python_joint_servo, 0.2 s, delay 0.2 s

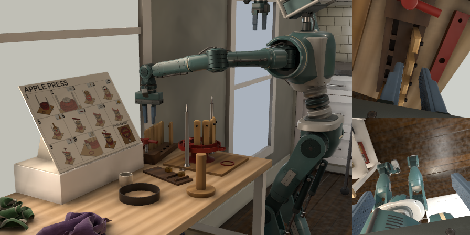R joints 156 38 -110 102 -37 103 -119, 313 -161 523, 0 0 -100, 0 -100 0, 110. L joints 92 58 -107 56 -80 79 97, 523 517 155, 0 -1 -100, 98 19 0, 24. Torso joints 421. Base. Camera -605 2162 601, 51 -84 -21, -86 -52 0
right.servo_j([2.717, 0.668, -1.926, 1.776, -0.641, 1.805, -2.085])
right.gripper.move(0.110)
left.servo_j([1.614, 1.012, -1.863, 0.974, -1.400, 1.377, 1.700])
left.gripper.move(0.024)
torso.move(0.421)
base.move(0.000, 0.000, 0.000)

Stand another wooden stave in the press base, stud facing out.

left.servo_j([1.548, 0.993, -1.864, 0.969, -1.394, 1.313, 1.711])
